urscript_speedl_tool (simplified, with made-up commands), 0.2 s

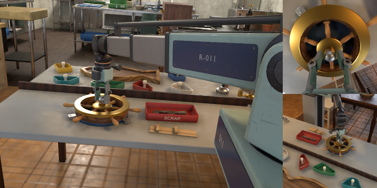R -136 426 1040, 0 100 0, 81 0 -59, 41. Base. Camera 500, 2 36 93, 100 -7 0

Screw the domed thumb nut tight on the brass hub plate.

speedl(in_tool([0.000, 0.000, 0.000, 0.00, 0.00, -1.97]), a=5)
rq_move(145)
set_base([0.000, 0.000, 0.00])
